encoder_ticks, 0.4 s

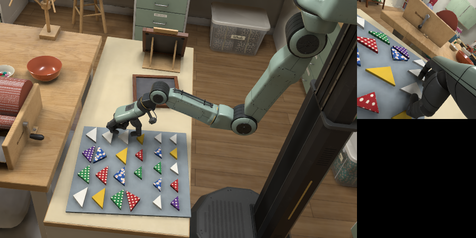R joints 6 8 97 3 -69 -5, 635 -24 35, 0 0 -100, 100 -1 0, 28, tips 21 24 128, 22 89 130, 8 52 90, -14 49 79. Torso joints 671. Base. Camera 514 1056 1169, -6 -73 -68, -99 -4 13
2111,2143,3157,2083,1262,1993,28,21,24,128,22,89,130,8,52,90,-14,49,79,671,0,0,2048

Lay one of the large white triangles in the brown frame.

2113,2143,3142,2088,1279,1986,28,22,24,128,22,89,130,8,52,90,-14,49,79,671,0,0,2048
